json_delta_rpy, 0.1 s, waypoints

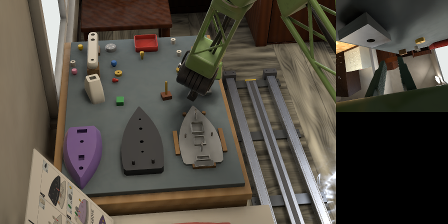R 909 -247 58, 47 -73 -49, 84 55 -1, 28. Base. Camera 49 839 1054, 52 -55 -65, -73 -68 0

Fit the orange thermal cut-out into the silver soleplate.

{"arm": {"position": {"x": -20.4, "y": 22.0, "z": 30.0}, "rotation": {"roll": 2.9, "pitch": 3.3, "yaw": 0.5}, "grip": 0.20}, "base": {"forward": -0.3, "left": 0.1, "turn_left": 0.0}}
